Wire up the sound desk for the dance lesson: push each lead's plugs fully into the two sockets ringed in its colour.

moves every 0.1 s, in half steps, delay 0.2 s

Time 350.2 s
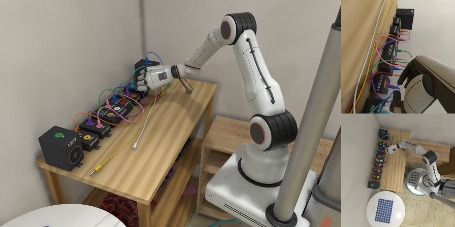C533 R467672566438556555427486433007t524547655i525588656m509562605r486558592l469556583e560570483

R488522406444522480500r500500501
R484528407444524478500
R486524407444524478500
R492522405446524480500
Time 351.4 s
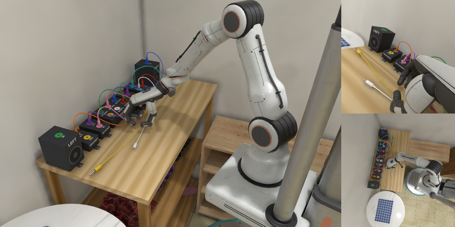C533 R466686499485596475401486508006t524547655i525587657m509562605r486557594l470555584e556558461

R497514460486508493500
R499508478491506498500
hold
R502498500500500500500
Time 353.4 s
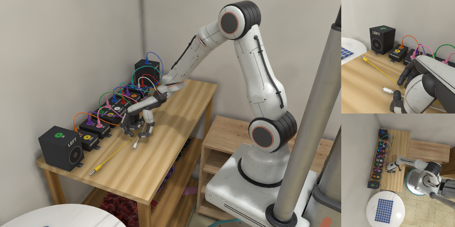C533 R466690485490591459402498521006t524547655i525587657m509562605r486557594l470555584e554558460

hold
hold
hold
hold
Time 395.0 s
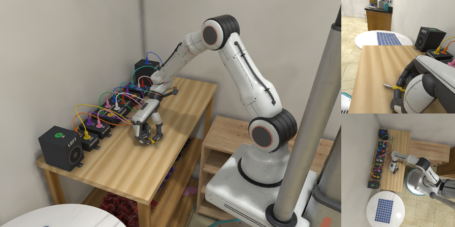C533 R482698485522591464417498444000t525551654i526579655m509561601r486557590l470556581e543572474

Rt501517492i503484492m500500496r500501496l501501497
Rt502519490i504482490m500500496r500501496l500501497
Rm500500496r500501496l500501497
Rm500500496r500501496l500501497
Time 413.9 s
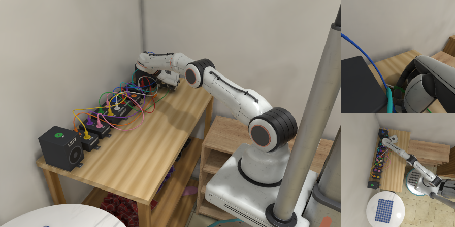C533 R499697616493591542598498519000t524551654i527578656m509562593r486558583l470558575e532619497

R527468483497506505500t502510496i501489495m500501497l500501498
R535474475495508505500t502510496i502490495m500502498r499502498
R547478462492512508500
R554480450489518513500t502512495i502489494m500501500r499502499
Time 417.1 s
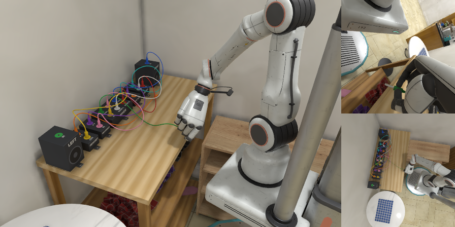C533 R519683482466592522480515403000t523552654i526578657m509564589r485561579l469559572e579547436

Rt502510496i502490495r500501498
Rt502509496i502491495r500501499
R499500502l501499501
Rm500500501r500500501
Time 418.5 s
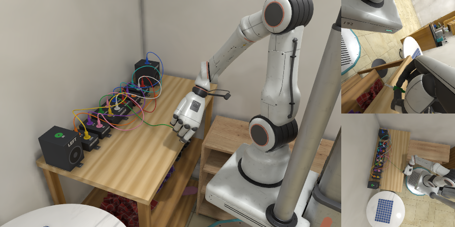C533 R512682476461591516477507403000t524551655i526578657m509564589r486561579l469559572e578547437

R395474457495504532500t503517492i503484491
R391470466502504534500t504519490i504482489
R392466476508504535500t503521489i504480488
R390460485514504536500
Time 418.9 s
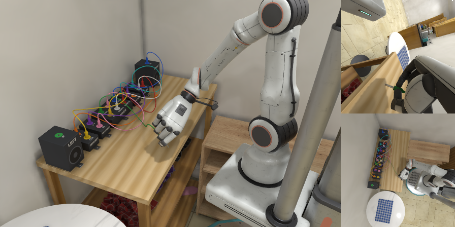C533 R490678465445583513472496404000t524551655i526578657m509564589r486561579l469559572e576547437

R391456489516504535500
R392452488518506533500
R392448488517508531500
R394444488515508527500
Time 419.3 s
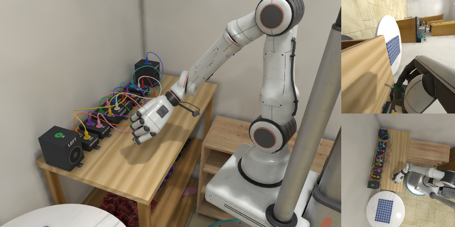C533 R465669462429566523469499405000t524552654i527578657m509564589r486561579l469559572e573547437

R393444490512508526500
R391446491509510522500
R391450491507510521500
R387452491506510519500
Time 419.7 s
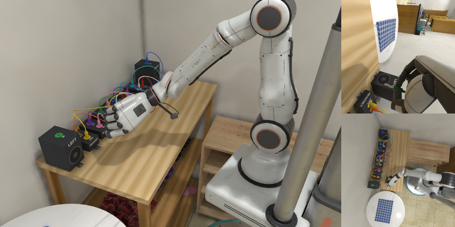C533 R441657461420550534462503407000t524552655i527578657m509564589r486561579l469559572e569548436

R388460493506510515500
R391470493503510512500
R402480492502510510500
R416490493502508508500
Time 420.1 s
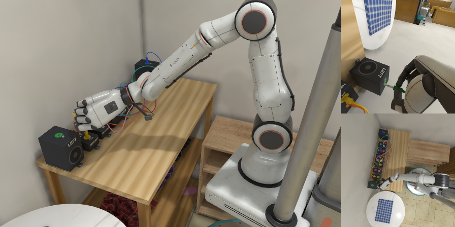C533 R416647459419540543454502411000t524552654i527578657m509564589r486561579l469559572e559550437

R428498492501508506500
R447508492
R464514494501502504500
R483510498
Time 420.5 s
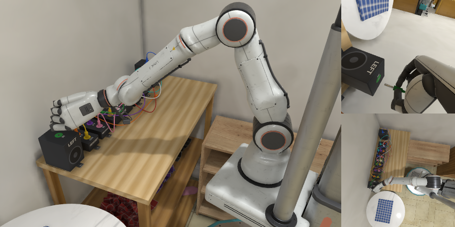C533 R399646458421537548448501414000t524552654i527578657m509564589r486561579l469559572e547555437

hold
R504496499499500502500t504519491i503482489
Rt503514493i502486492m500500499r500501499l500501499
Rt503510495i502490494m500501498r499501498
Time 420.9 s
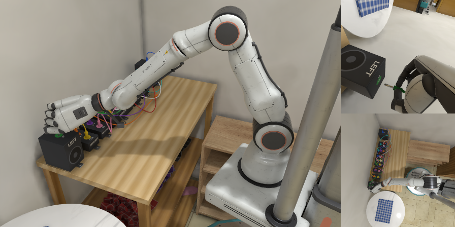C533 R395648457421536549448501415000t524552655i527578657m509564589r486561579l469559572e542558437

R502500501t503509496i502491495m500500499r499500499
R502498501l501499500
R505496503m500499501l501499501
hold
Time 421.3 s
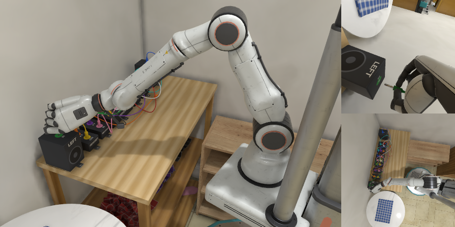C533 R395649457420536549448500415000t525551655i527578657m509565587r485562578l468560571e541558437

hold
hold
R503506497
R504514493
R505516495
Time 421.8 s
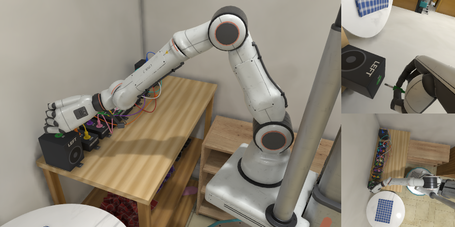C533 R395648458420536549448500415000t525551655i526578657m509564588r485561579l468560572e542558437

R504512499
R504510501
R504508501
R504506499
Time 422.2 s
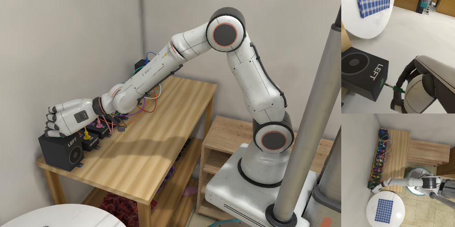C533 R395652457420536549448500415000t525551655i526578657m509564588r485561579l468560572e540559437

R502504500
R502502501
R502500501
hold
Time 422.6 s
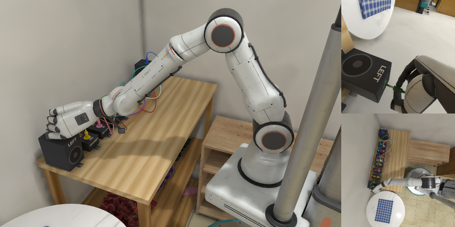C533 R395654457420536549448500415000t525551655i526578657m509564588r485561579l468560572e539559438

hold
hold
hold
hold
R504496499
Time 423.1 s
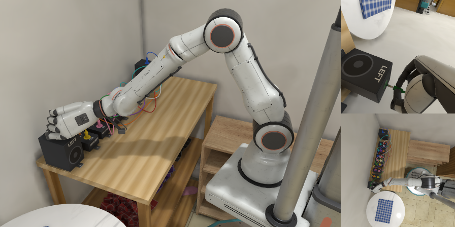C533 R395654457420536549448500415000t525551655i526578657m509564588r485561579l468560572e539559438

hold
hold
hold
R504504501t501513494i502488493m500500501r500500501
R504508501i502487493
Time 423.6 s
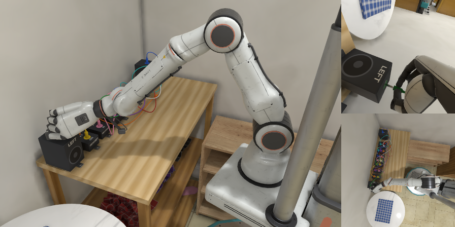C533 R395654457420536549448500415000t525551655i526578657m509564588r485561579l468560572e539559438

R504512501
R504510499t502513494
R504512499
R504514501t503515493i503486491
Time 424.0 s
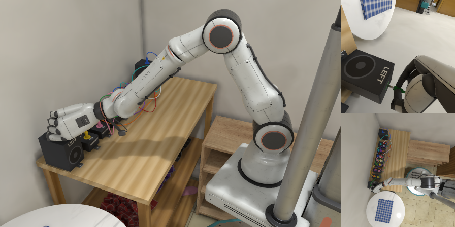C533 R395656457420536549448500415000t524551655i526578657m509564589r485561580l468559572e538560438

R504518501t504517491i504483489
R502518501t504520490i504481488
R504518499t505523488i505478486
R504522499t505525486i505476484
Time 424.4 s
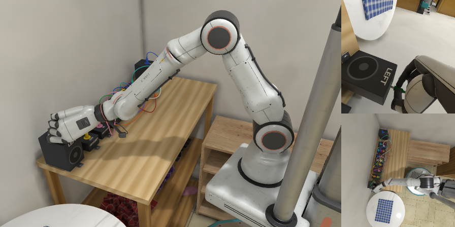C533 R396658457420536549448499415000t523551654i526578657m509564589r485561580l468559572e537561438

R504526499t506528484i506474481
R504530499t506528484i506474482
R504530499501500498500
R504524499
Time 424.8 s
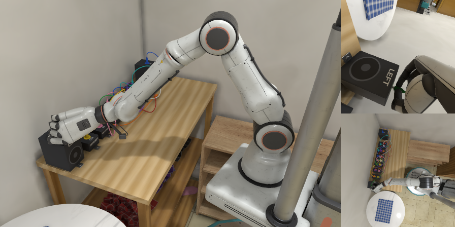C533 R396660457420535549448499415000t523552654i526578657m509564589r485561580l468559572e536562438

hold
hold
R504516499
R504510499
R503504497
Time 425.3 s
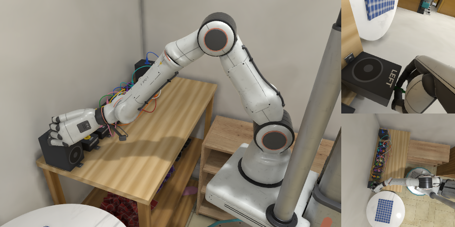C533 R396661457420535549447499415000t523552654i526578657m509564589r485561580l468559572e534562439

R503498497
R503496497
R503494497
hold
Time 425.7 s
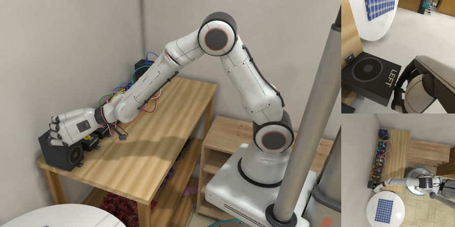C533 R396661457421536549448500415000t523552654i526578657m509564589r485561580l468559572e535562439

hold
R504496499t502515493i503486492
Rt499500500i500499500
Rt500499500i500501500
R506496499t500498500i499502500
R517482492502496500500t500498499i500502499
R531468483504492499500t500498499i500503499
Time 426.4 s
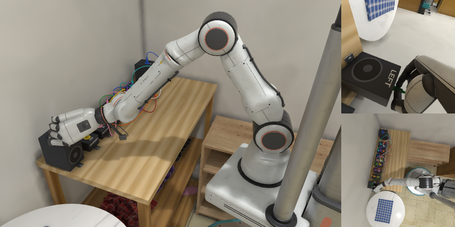C533 R396661456420536549448500415000t523550655i526579658m509564589r485561580l468559572e535562438

R539460483509486496500t500495500i499507500m500499506r500497504l501498504
R538462489513480495500t501498500i499506500m500499508r501496505
R540468497517476492500m500499508r500497509l501497508
R544476502522474489500m499500509r500500506l500499505
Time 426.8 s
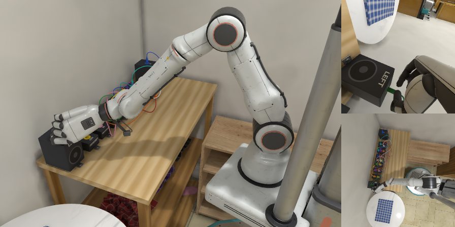C533 R402654453417535544455506411006t523546654i525584657m509563592r485559582l469558574e544556437

R545482510526474488500m499499507r500500504l501499503
R547488516527474485500m500499505r500500503l501500502
R547496524527474485500m500500503r500500503l501500502
R544502531529474485500r500500503l500500502
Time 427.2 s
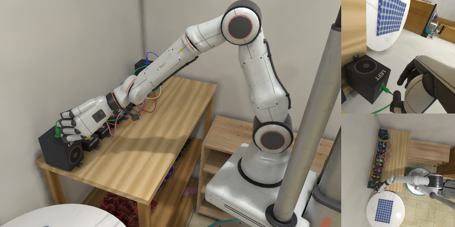C533 R409650453413534535471522407007t524546654i525587657m509562602r486558589l469556580e551553437

R542510538533474482500m500501502r500500503l500500503
R539514542535472482500
R538522547535470482500m500500501
R536526549536470479500l501499501
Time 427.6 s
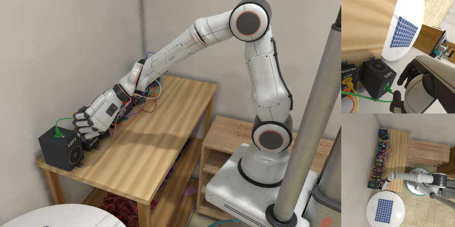C533 R419651458410536525493545411007t524546654i525587657m509562604r486557592l469556583e556551438

R537528551538468479500
R537526553540468476500
R541526552539468474500
R541524554541466472500
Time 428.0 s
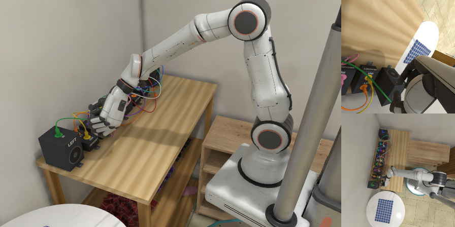C533 R426656467411542514520566428007t524546654i525587657m509562605r486557594l470555585e556552441

R543522554541468472500
R541520554542470470500
R541520552544470467500
R539520553544470467500
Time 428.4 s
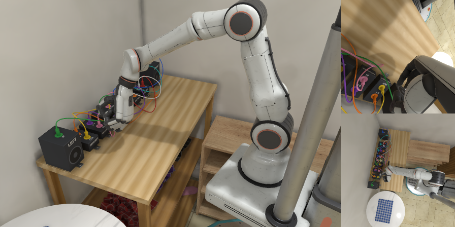C533 R435662478417555506548577458007t524546654i525587657m509562605r486557594l470555585e554553442

R537522553546470467500
R535520553545470465500
R537520555545470463500
R537522555543472463500
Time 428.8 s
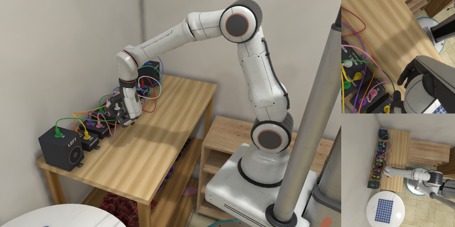C533 R445669491431572508573569503007t524546654i525587657m509562605r486557594l470555585e549555442

R537522553542472461500
R537520553542472461500
R532518550538474462500
R529516547533476466500
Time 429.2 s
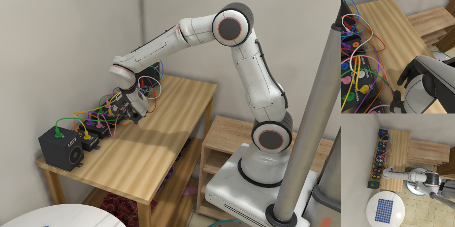C533 R454674503450585519583540539007t524546654i525587657m509562605r486557594l470555585e543558442

R522516542528478471500
R515516538525482476500
R506520534520488481500
R501520529513492487500
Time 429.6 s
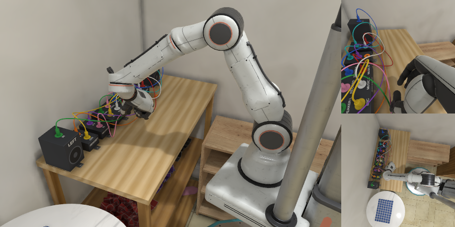C533 R460677513464589529580513558007t524546654i525587657m509562605r486557594l470555585e539560443

R500514518506496492500
hold
hold
hold
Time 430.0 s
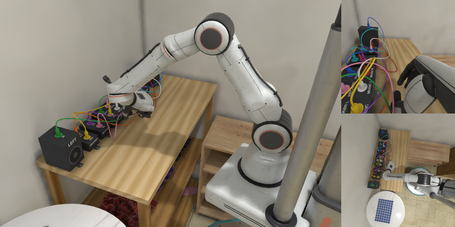C533 R460681519472589535576499565007t524546654i525587657m509562605r486557594l470555585e534564445

hold
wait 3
R502500500
hold
hold
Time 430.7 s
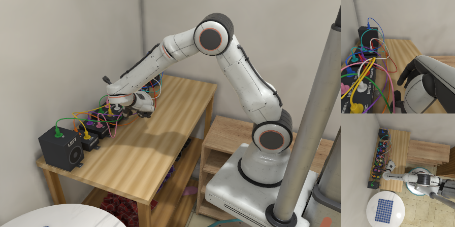C533 R460681519472589535576499564007t524546654i525587657m509562605r486557594l470555585e534564445

hold
R501514504t500505500i501495500
R500530508502500500500
R495540514i501495500
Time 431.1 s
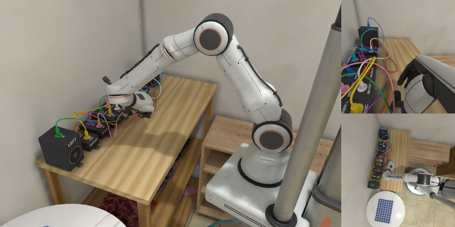C533 R460682519472589535576499564007t524546654i525587657m509562605r486557594l470555585e534564445

R490538517t500503500i500496499
R487534522
R483524524t500498500i500499500
R483516523t501502498i501495498m500500499r500500499l500501499
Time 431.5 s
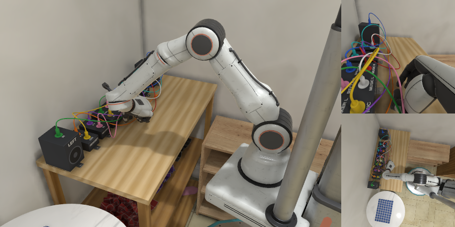C533 R458690522472589536577498564000t524552654i526581657m509562605r486557594l470555585e528569447

R484512520t500501500i500499500m500500501r500499500l500501500
R489514515t500503499i500497499m500500499r500500499l500500499
R494516510t501507498i501494498m500500496r500501496l501500497
R499514504t500500501i500499500m500501500r500500501l501500500
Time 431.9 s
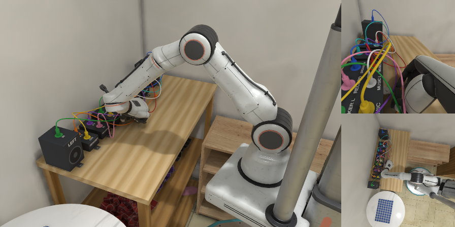C533 R454694527472589536577498564000t525553654i526579656m509561605r486557593l470556584e524574451

R502510501i499503501r500500502
Rt499497502l500500502
hold
hold
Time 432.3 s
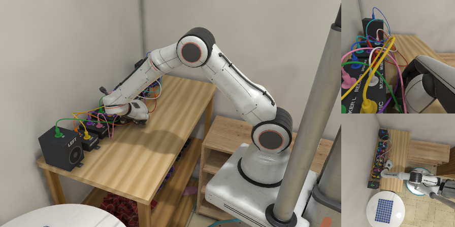C533 R454697528472589536577498564000t525554654i526579656m509562605r486557594l470556584e522576452

R507498494
R511498487
R514498482
R516498480
R518498473
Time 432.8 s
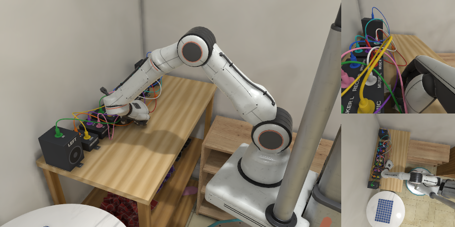C533 R455697527472589536576498564000t525554654i526580656m509562605r486557594l470556584e523575451

R519498467
R520498461
R519498457
R518498453
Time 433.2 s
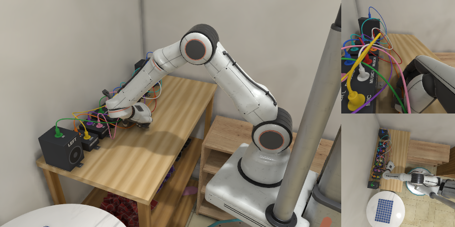C533 R458697521472589536576498564000t524554655i526580656m509562605r486557594l470556584e525573448

R515498449
R512500448
R512500446
R512498446
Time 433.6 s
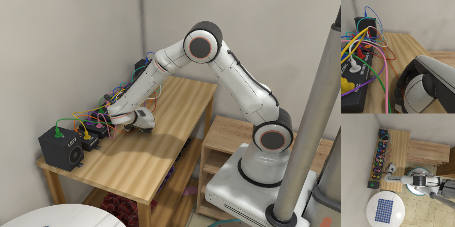C533 R461697511472589537576498564000t524554655i526580656m509562605r486557594l470556584e526570443

R510498446
R508500445
R508500445
R509498449
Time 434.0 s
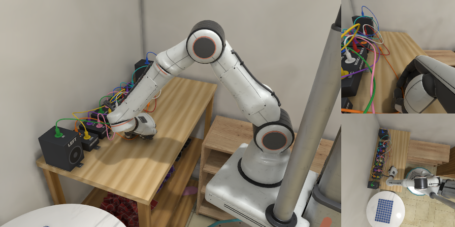C533 R463697499472589537577498564000t524554655i526580656m509562605r486557594l470556584e528568438

R510500455
R509500461t499500500
R507498468
R504498481
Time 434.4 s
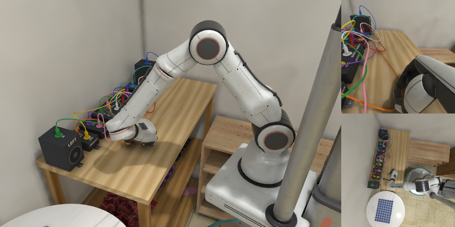C533 R465697488472589537577498564000t525554655i526580656m509562605r486557594l470556584e528566433

Ri500500501
R502500501
hold
hold
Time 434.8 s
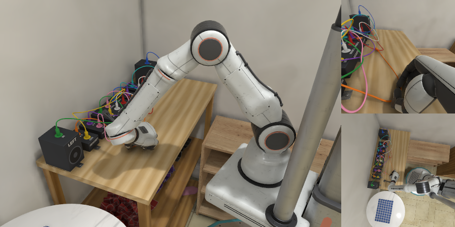C533 R465697483472589537577498564000t524554655i526580657m509562605r486557594l470556584e529566431

R508498492
R514498480i500500499
R520498473
R523498468
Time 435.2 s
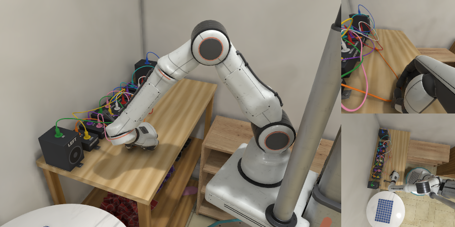C533 R466697482472589536577498564000t524554655i526580657m509562605r486557594l470556584e529566431

R528500469
R527500473
R519500485
R511500495t497501500
